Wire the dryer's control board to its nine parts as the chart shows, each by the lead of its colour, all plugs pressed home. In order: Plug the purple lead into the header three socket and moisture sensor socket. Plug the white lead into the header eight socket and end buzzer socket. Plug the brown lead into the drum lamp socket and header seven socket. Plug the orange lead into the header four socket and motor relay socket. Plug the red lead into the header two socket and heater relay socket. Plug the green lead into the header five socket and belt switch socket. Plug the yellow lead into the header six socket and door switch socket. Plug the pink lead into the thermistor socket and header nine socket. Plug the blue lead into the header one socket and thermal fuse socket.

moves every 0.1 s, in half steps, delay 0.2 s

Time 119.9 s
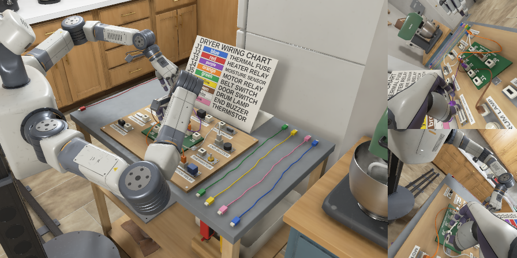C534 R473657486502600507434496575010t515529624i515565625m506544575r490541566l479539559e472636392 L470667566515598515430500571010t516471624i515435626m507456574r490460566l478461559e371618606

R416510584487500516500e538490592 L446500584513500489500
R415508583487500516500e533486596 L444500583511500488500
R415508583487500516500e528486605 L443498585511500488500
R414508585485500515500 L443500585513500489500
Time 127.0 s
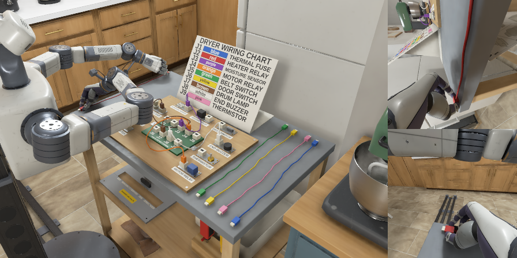C534 R373695578450577459436500577004t516533624i516560625m506544569r490541561l479540555e450654508 L458695664557561555431500572003t515467624i516441626m507456568r490460560l479460555e346651615

Lm500500497r500499498l500499498
hold
Lm500499498r500499498l500499498
R500494500 L498494499
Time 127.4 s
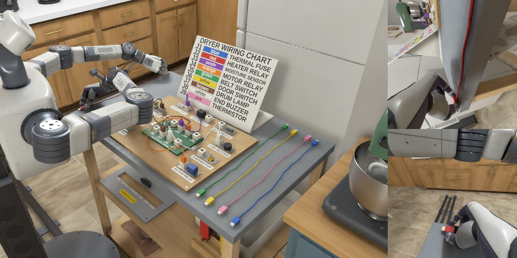C534 R373694578450577459436500577004t516533624i516560625m506544566r490541559l478541554e450654508 L458695664557561555431500572004t516467624i516441626m507456565r490459558l478459552e346651615

R501480503 L497484496
R508458502501500498500 L493464492499500502500m500500499r499498499
R517434498505500496500e515454497 L487442486498500503500
R532414488509500491500e534432485 L477426471493500508500
R546406475513500484500 L464422454488500514500e453436506
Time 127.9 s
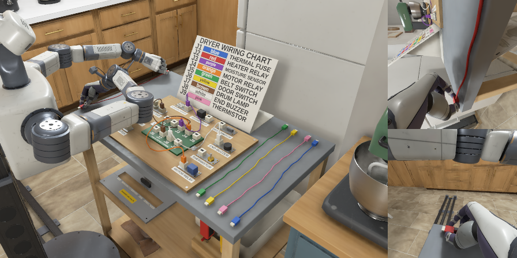C534 R374691579451577459436500577004t516533624i516560625m506544566r490541559l478541554e450652508 L457692663557561555431500572004t516467624i516441626m507455563r490458556l478458551e345649616

R557404463518498480500 L451426436480500519500
R566404456519498478500t500507498i500495498r500501499l500500499 L443424429477500521500
R569414451520498477500t501508498i501493498m500500499 L440430423475500525500
R573422451520498477500t501509497i501492497m500500498r500501498l500501498 L440430423474500527500
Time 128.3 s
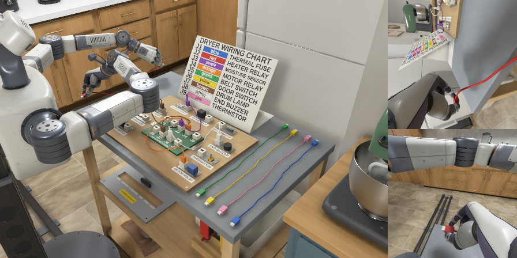C534 R382674575458584466436499577004t516533624i516560625m506544566r490541559l478541554e458638502 L451678655552569550431500572004t516467624i516441626m507455563r489457556l478458551e337638617

R580438451522498478500t501510497i501491497m500500497r500501498 L443434422474500527500e469458494
R590460450522498478500t501511497i501489497 L445436421474500527500e476460494
R598480447521498475500i502489496m500501499 L462446417474500527500
R604494446521498475500t501512496i502488496l500500499e547482407 L485458412474500527500
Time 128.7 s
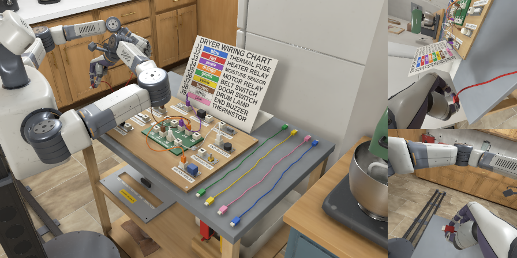C534 R397659566472594478435498576004t516533624i516560625m506544564r490542557l478542552e468625489 L438665640539584538430500572004t516467624i516441626m507455563r489457556l478458551e328630616

R605502447520498477500e544488401 L516478406474500527500
R608504446520498477500r500500499 L541494402474500527500
R606504445520498477500 L555506398473500528500
R609504444521498475500 L563506395474500527500e593474493
